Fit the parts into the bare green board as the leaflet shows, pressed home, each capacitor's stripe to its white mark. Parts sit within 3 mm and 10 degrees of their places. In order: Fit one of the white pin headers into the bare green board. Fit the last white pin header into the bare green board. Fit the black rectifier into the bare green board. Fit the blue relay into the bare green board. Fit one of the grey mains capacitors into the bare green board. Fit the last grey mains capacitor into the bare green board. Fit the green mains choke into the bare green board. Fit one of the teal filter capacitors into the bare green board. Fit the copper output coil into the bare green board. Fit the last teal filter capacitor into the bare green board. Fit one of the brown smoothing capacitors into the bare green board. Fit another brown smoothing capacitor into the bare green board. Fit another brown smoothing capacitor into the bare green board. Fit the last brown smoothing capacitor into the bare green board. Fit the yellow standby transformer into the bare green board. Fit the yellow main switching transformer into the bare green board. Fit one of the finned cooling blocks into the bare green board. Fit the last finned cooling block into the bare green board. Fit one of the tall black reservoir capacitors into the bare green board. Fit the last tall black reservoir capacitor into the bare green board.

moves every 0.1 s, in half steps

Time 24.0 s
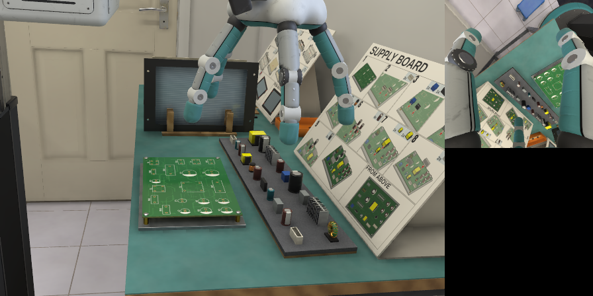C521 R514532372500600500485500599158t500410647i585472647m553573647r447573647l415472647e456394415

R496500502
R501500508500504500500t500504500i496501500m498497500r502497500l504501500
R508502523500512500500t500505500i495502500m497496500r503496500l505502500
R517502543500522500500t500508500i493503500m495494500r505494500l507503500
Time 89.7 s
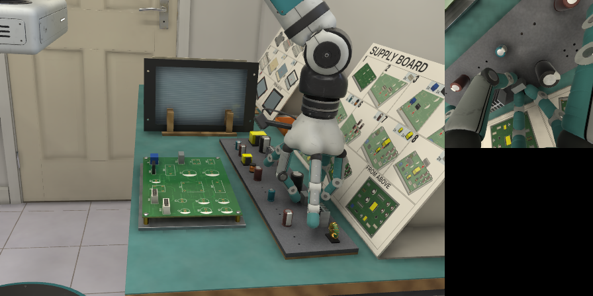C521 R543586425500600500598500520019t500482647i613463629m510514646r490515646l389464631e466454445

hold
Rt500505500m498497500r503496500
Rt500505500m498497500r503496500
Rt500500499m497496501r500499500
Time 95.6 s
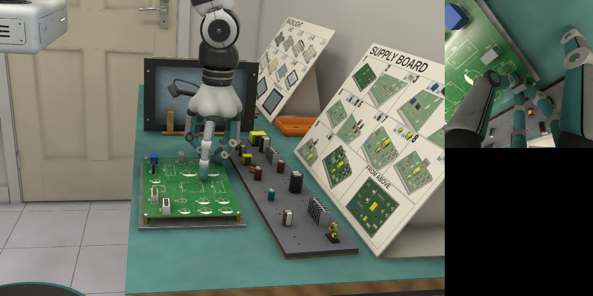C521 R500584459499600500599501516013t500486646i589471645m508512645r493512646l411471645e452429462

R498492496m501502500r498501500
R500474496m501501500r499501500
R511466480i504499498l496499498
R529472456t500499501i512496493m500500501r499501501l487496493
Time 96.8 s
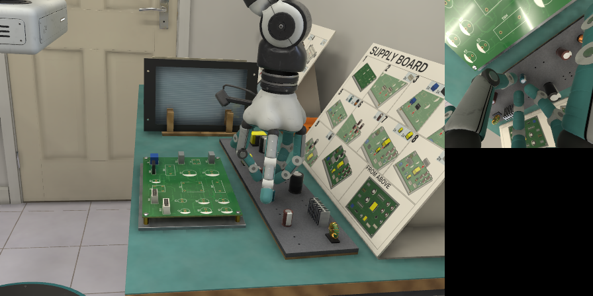C521 R525577425499600500598501518018t500483647i611464630m510514647r490514646l388464630e456439444

R559500412499498498500
R560500414499498498500
R555502418
R547500428500498500500
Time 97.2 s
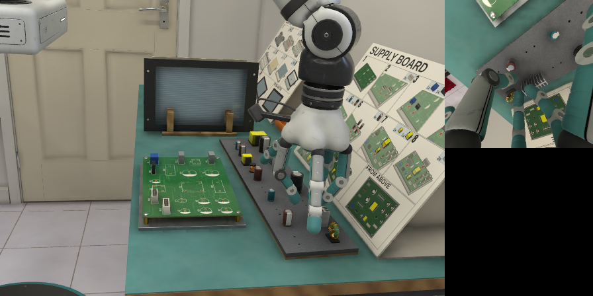C521 R539577404500600500598500519019t500483647i613463629m510515647r490514646l388464629e461452436

R538502443
R526504460
R513506476
R503502492
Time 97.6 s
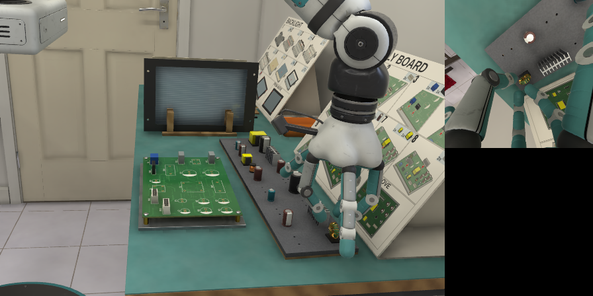C521 R546578394499600501598501520019t500483647i613463629m510515647r490514646l387464629e464462431

hold
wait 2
R496500502
hold
R497500503
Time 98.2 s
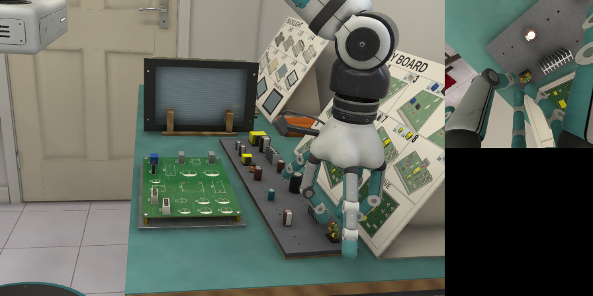C521 R547578394500600500598500520019t500483647i613463629m510515647r490514646l387464629e464463431

hold
hold
hold
R503508512
R509516520
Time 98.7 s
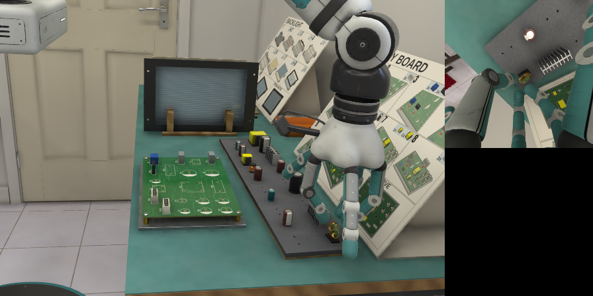C521 R547578395500600500598500520019t500483647i613463629m510515647r490514646l387464629e464463432

R507524516
R501526506499500498500
R495524502
R495514502
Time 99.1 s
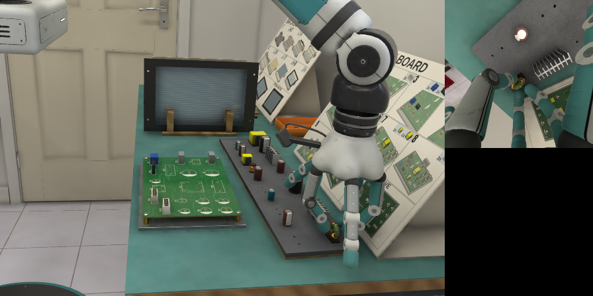C521 R549583397500600500598500520019t500483647i613463629m510515647r490514646l387464629e466467432

hold
hold
Rt500502500m499498500r501499500
Rt500505500m497495500r503496500
Rt500505500
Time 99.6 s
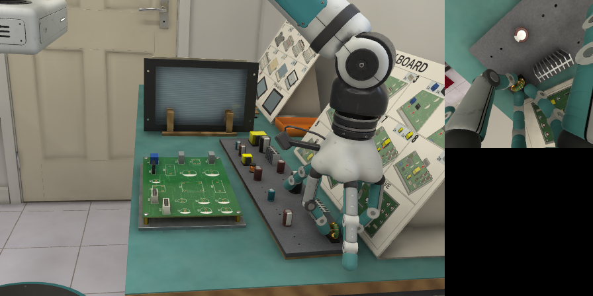C521 R549584397500600500598500520016t500484647i613463629m509513647r490513647l387464629e466467432

Rt500505500m496495500r503496500
Rt500505500m496495499r503496500
Rt500500499m499499499r502497500
Rt500508495i498501502m495493495r505494496l502500502
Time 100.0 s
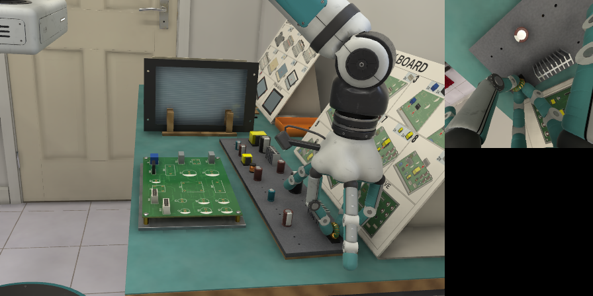C521 R549584397500600500598500520009t500488648i613463629m507510648r492510648l387464629e466467432

Rt500516489i495502504m491487490r509488490l506502505
R496498502t500522485i494502505m488484487r511485487
R496484502i494502505l506502505
R493466503i494502505l506502505
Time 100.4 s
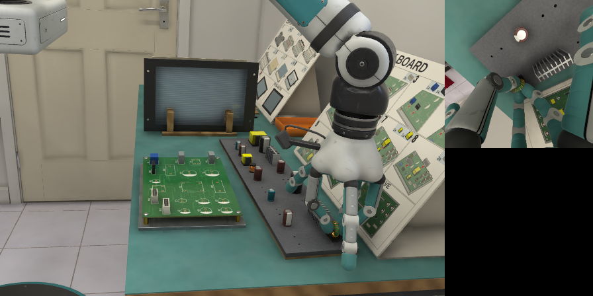C521 R549583397500600500598500520005t500489646i607465634m506509646r494509646l393465634e465467432

R482454515t500520487i494502505l506502505
R468452532i494502504l506502504
R449466556i494502504l506502504
R432486572501502502500i493502504m490484489l506502504
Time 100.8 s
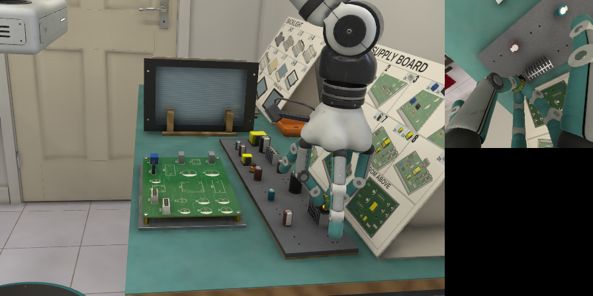C521 R543574403500600500598500520005t500489646i600468639m506509646r494509646l400468640e461453436

R426498579i493502504l506502504
R426500579i493502504
R425498582500502500500i494502503m490484488
R424500580
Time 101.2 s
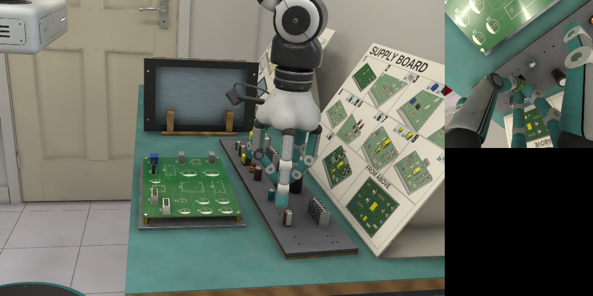C521 R527574420500600500598500519005t500489646i592470644m506509647r494509646l406469643e455438444

R424500580501502502500
R425500578
R426500579503502501500
R426500579
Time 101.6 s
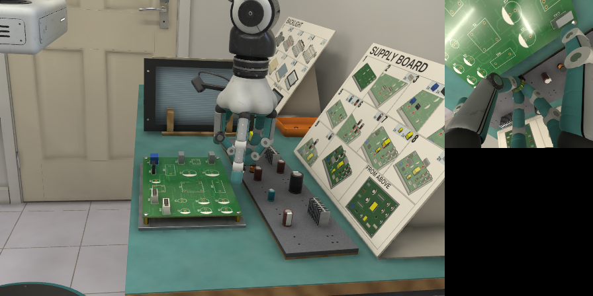C521 R512574437500600500599500517005t500489646i590471644m506509646r494509646l406470644e449428452

R425500578501502502500
R428502574501502502500
R436506568
R447512557
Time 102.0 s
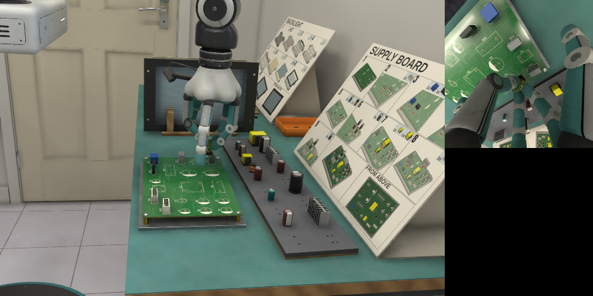C521 R497574453499600500599501516005t500489646i590471644m506509646r494509646l406470644e444422460

R465522535
R482530515
R492522501
hold
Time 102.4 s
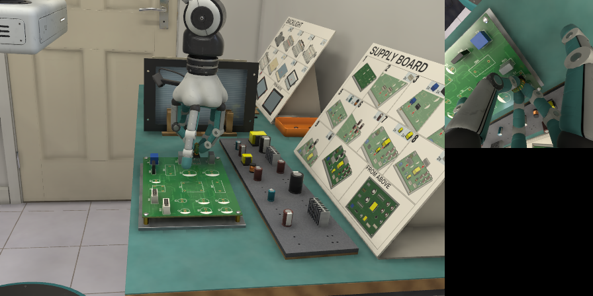C521 R492579458499600500599501516005t500489646i590471644m506509646r494509646l406470644e446423462

Ri499500501r509485488
R497500499500502500500
hold
hold
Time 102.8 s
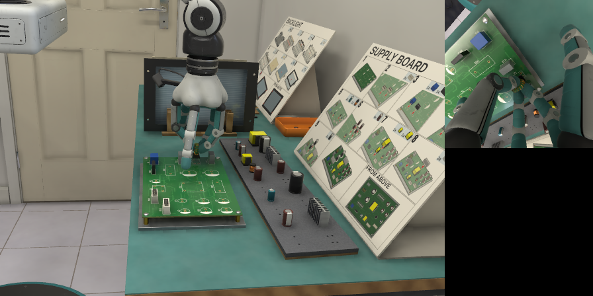C521 R492579458499600500599501515005t500489646i590471645m506508646r494509646l406470644e446423462

hold
hold
R499500498
R498502496
R498502496
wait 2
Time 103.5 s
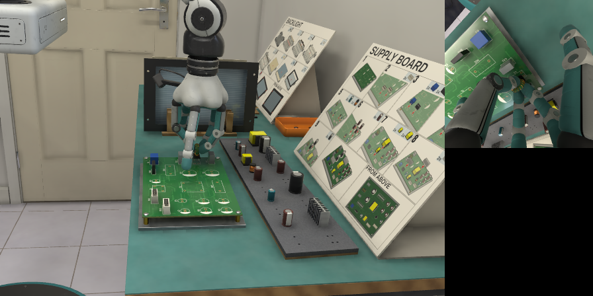C521 R492579458499600500599501515005t500489646i589471645m506508646r494509646l406470644e446423462

hold
R497504499499500498500
R498508501497500499500
R498510501
R498510501
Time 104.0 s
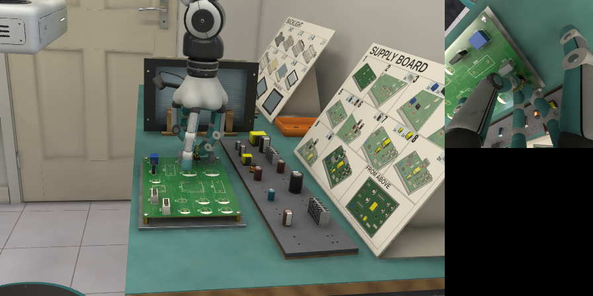C521 R492580458499600499599501515005t500489646i589471645m506508646r494509646l406470644e447424462

R497510499
R497508499m491484488
hold
R497502499
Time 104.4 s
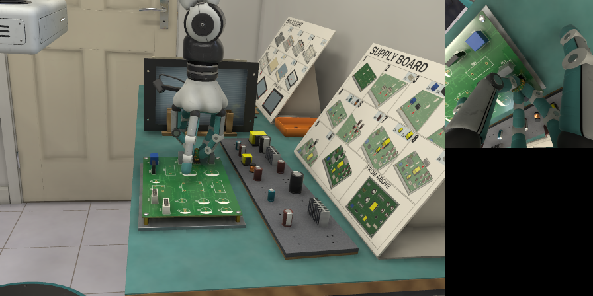C521 R492581458499600499599501515005t500489646i589471645m506508646r494508646l406470644e448425462

hold
hold
R497514499t500525481m488480484r512481484
R497524499t500527480m488479483r513480483
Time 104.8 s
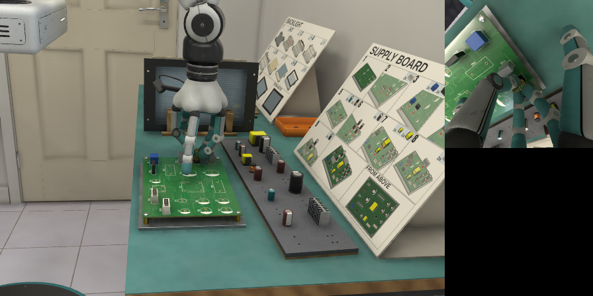C521 R492582458499600499599501515005t500489646i589471645m506508646r494508646l406470644e448425462

R497526499m485480482r514481483
R497526499t500527480
R497520499
R497512497
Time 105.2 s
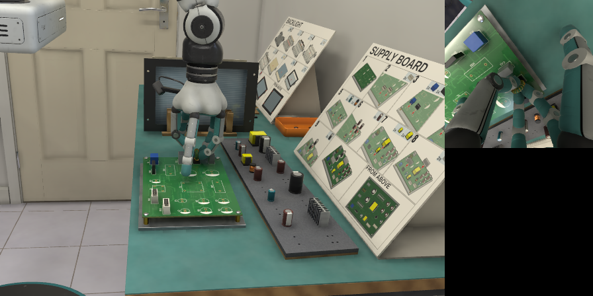C521 R492582458499600499599501515004t500490646i589471645m505508645r494508645l406470644e449426462

R497504497
R497500499
R497500499
hold
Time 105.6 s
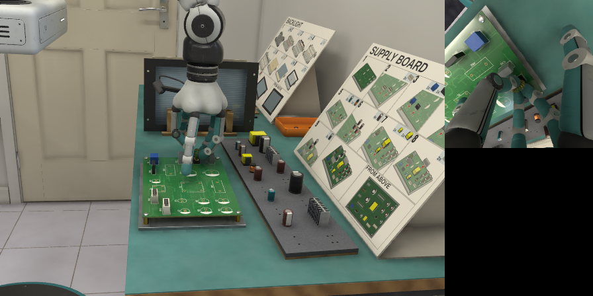C521 R492582458499600499599501515004t500490646i589471645m505508646r494508645l406470644e448426462

R499500498
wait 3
Rt500515491m492489492r507490493
Rt500501500m500499500r500499500
Rt500499500m500501500r500501500
hold
Rt500500499m500500499r500500499
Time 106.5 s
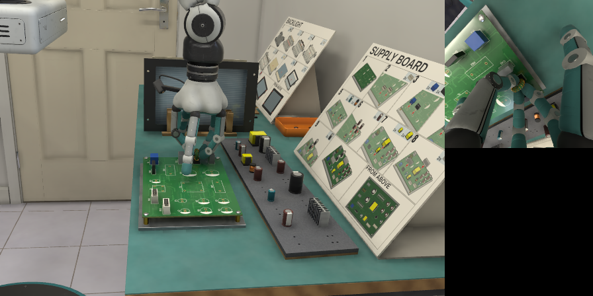C521 R493582458499600499599501515009t500487647i589471645m507510646r493510646l406470644e448425462

Rt500500499m500501499r500501499
Rt500498499m501502499r499501499
hold
hold
Ri506498497m501501501r500501501l496499497
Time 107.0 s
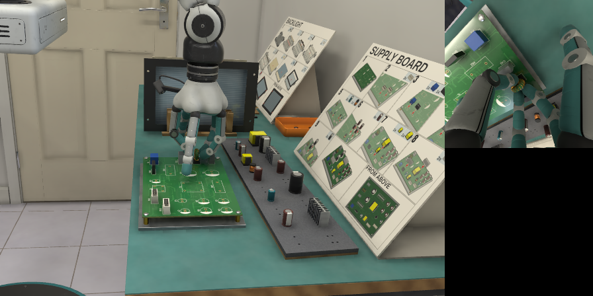C521 R493582458499600499599501515012t500485646i589471645m508511645r492511645l406470644e448425462

R497492499i508498496m501501501l494498496
R497476499i507498496r500501501
R504470509500514500500t500499500i509497494m501502500r499502500l492497494
R518474529500538500500t500498500i512496492m502502500r498502500l490497493
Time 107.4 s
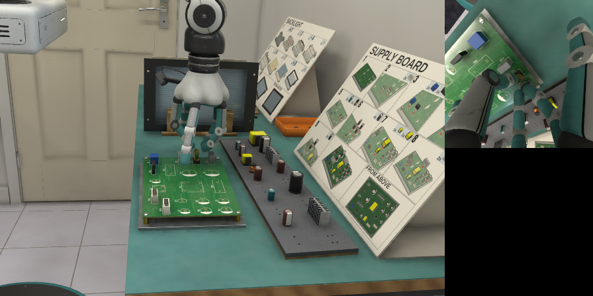C521 R493577460499600499600501508015t500484646i599468640m509513646r491512646l399467638e445423463

R529484544500558500500t500498501i512496491l489497492
R529492546500572500500i510497492m501501501r499501501l492497493
R529498544501578497500l496498496
R525502541501578497500i503499498l497499497
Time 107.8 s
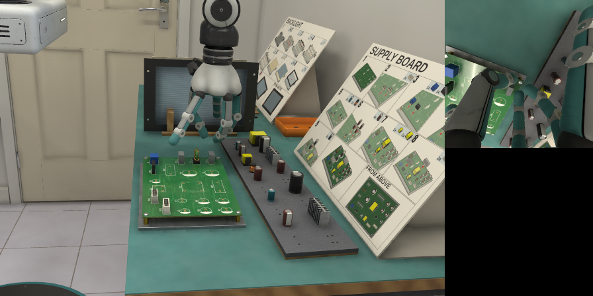C521 R500575470500600499590500456019t500483647i609465633m510514647r490514647l391464633e446423468

R525502541502578499500i504499496
R526502539500580500500
R526500539500580500500i503499497l496499496
R527500540501578497500l497499497
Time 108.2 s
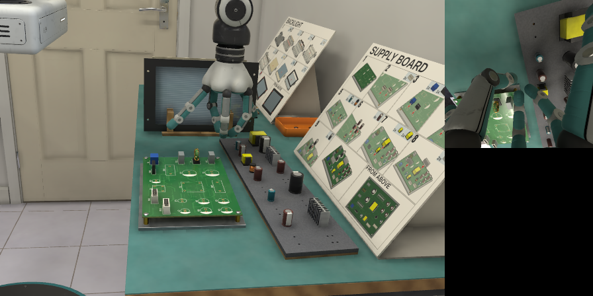C521 R506576478499600500551500414019t500483647i612464630m510514647r490514647l389464631e449426473

R527502545501578497500
R528504549500576500500
R526512539500558500500
R514522522500532500500
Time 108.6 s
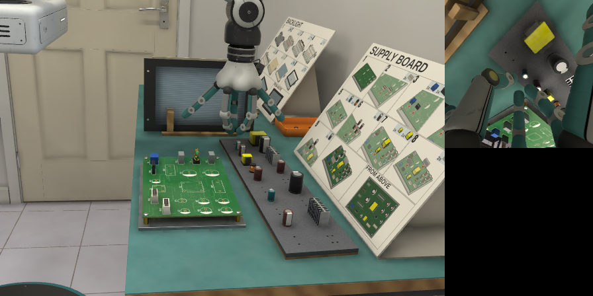C521 R512577488499600499506499400019t500483647i613464629m510514647r490514647l389464631e451429478

R504520509502512499500
hold
R499502498
hold
hold
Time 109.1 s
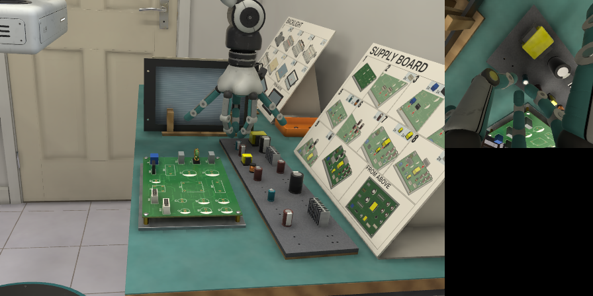C521 R513579488500600500503500400019t500483647i613464629m510514647r490514647l389464631e453431479

R505510487
R511520480
R508526483
R500524491
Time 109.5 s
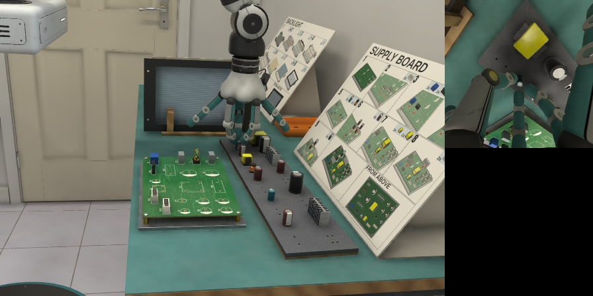C521 R515583486499600500503500400019t500483647i613464629m510514647r490514647l389464631e456434477

R498518496
R499512498
hold
hold
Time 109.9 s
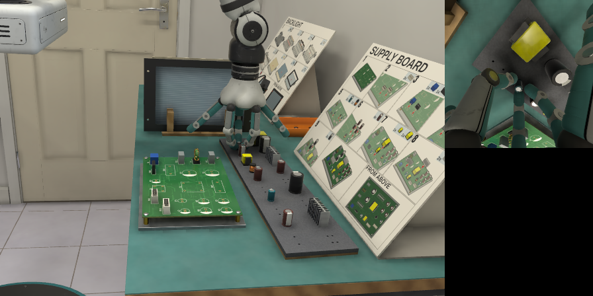C521 R515586486500600500503500400019t500483647i613464629m510514647r490514647l389464631e457436477

Rt500502500m499498500r501498500l498499498
Rt500505500m497495500r503496500
Rt500505500r503496500
Rt500505500m496495500r503495500l499500499
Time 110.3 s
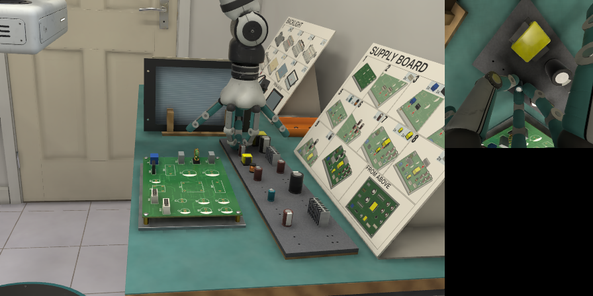C521 R515585486500600500503500400011t500487647i613464629m508510647r492511647l387463629e457436477

Rt500505500m496495500r503495500
Rt500504497m497496497r503496497
Rt500512492i496501504m493491492r507491492l502500501
Rt500520486i494502505m489486487r511486487l504501504
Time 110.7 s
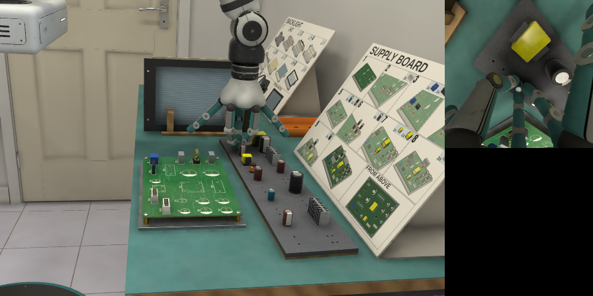C521 R515585486500600500503500400007t500488646i611464631m507509647r493509646l391464632e457436477

R497498499t500521485m488485487r512485487l506502505
R497484497t500520486i494502505m489485488r511486488l506502505
R497470493i494502505r511486489l506502504
R490460474t500519487i494502505l506502504
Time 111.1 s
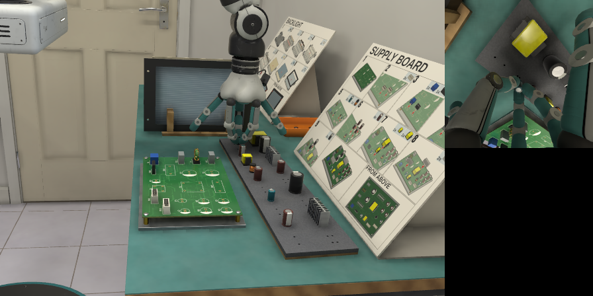C521 R514581485500600500503500400006t500489646i604466637m507509646r493509646l398467638e455433477

R483458453499502498500i494502504
R476468427i494502504l506502504
R472482408
R468494400500502500500i495502503l505502503
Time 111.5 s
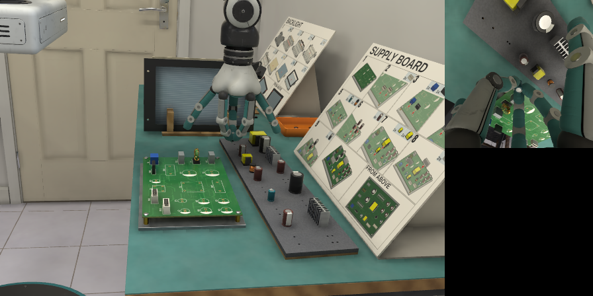C521 R509575469501600500502500400006t500489646i598469641m507509646r493509646l404469642e450427469

R467500398
R466500399498502501500
R466500399498502501500i497501502r510485489l502501501
R468500400
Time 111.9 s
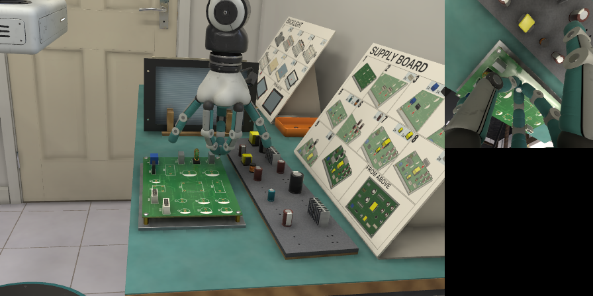C521 R504575450500600500501500400006t500489646i594470643m507508646r493509646l407470643e447425458

R466502399498502501500
R466502399i499500500l502500501
R466500401497502499500
R468500400
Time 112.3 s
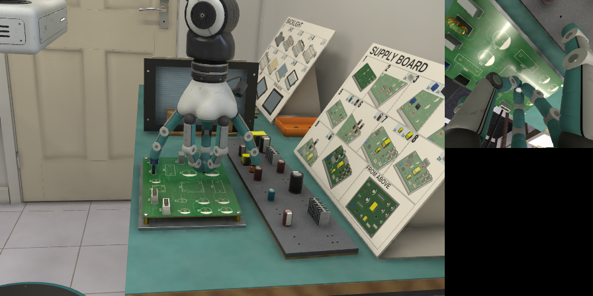C521 R496575426501600499500499400006t500489646i592470644m507508646r493509646l409470644e444425447

R467502403500502500500i498500500
R470508415500502500500
R475516430i497501501
R484524455
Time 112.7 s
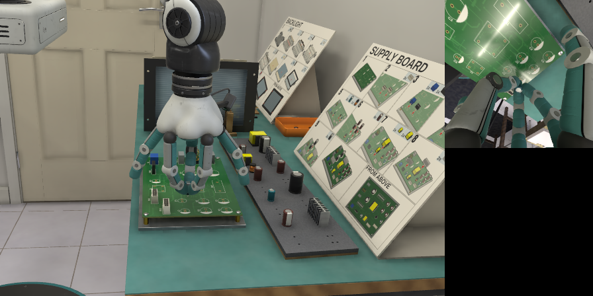C521 R491577409501600499499499400006t500489646i590471645m507508646r493509646l409470645e441427437

R491526475498502501500
R495518494
hold
hold
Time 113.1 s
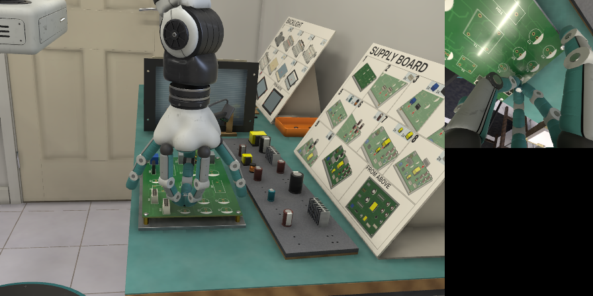C521 R490580407500600499498499400006t500489646i589471645m507508646r493509646l409470645e443429434

hold
R497500499
R497502499
R498506501
R498510501501500497500
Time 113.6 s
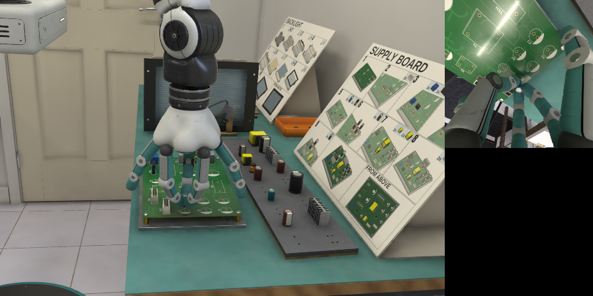C521 R490581407500600498498499400006t500489646i589471645m507508646r493509646l409470645e443429434

R498510501
R498510501
R498512501
hold
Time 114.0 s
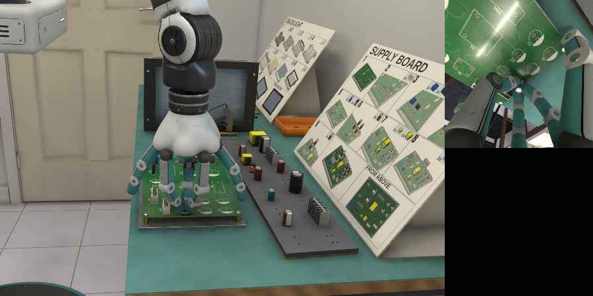C521 R490582407501600499498499400006t500489646i589471645m506509646r493509646l409470645e444430433

R496508502
hold
hold
R496514500
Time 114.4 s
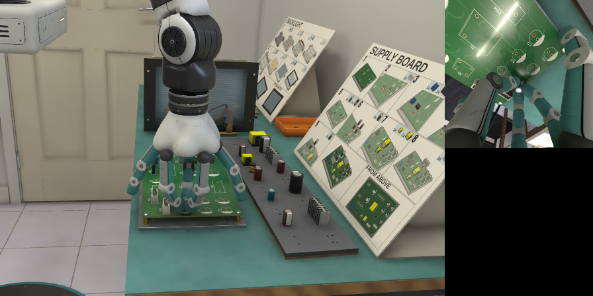C521 R490583407501600499498499400006t500489646i589471645m506509646r493509646l409470645e444431433

R496520500
R496522502
R496520502
R496514502
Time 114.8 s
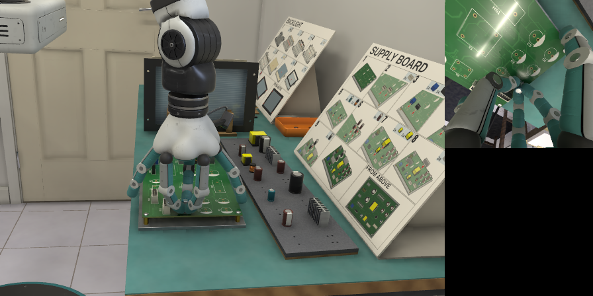C521 R490584407502600499498499400006t500489645i589471645m506508646r493509646l409470645e444431433

R496508502
R496504502
R496500500
hold
